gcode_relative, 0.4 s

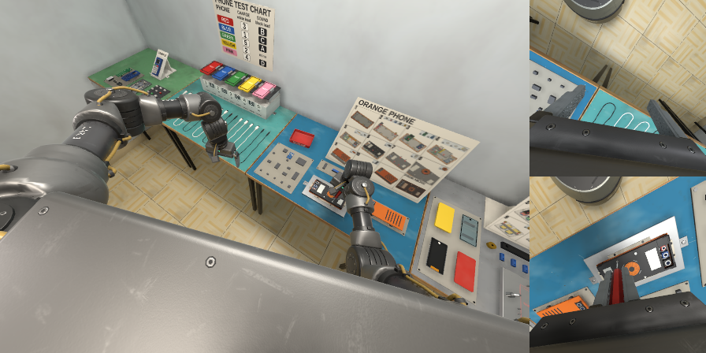R 535 -212 93, 0 0 -100, 53 85 0, 16. L 532 315 169, 0 0 -100, 0 100 0, 110. Base. Camera 115 18 841, 50 13 -86, 26 -97 0

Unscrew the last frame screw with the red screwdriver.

T1 G91 G1 X0.6 Y1.2 Z0.0 A0.0 B0.0 C45.8 S0.4
